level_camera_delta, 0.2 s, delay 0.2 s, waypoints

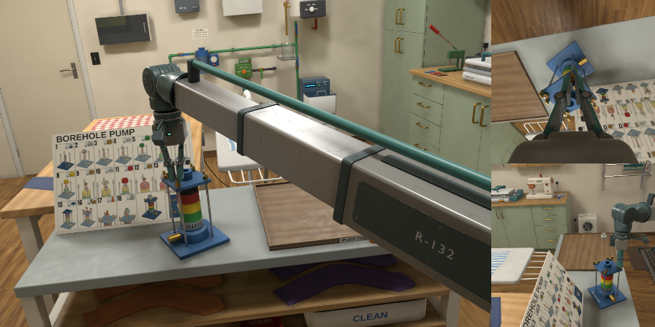R -198 365 949, 0 100 0, -100 0 3, 7. Camera 581, -3 35 94, 100 8 0

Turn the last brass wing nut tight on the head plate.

R500500500500626500502
